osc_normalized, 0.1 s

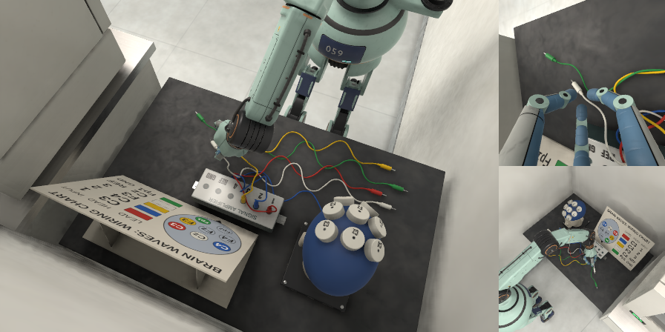R 529 -200 69, -25 -42 -87, 48 73 -49, 19, tips 0 -18 147, 16 9 147, -15 9 146. Base. Camera 897 37 839, -39 -17 -91, -39 92 -1

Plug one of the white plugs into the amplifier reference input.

[0.009, -0.004, 0.015, 0.047, -0.021, -0.013, 0.73, 0.000, 0.000, 0.000, 0.000, 0.000, 0.000, 0.000, 0.000, 0.000, 0.000, 0.000, 0.000]
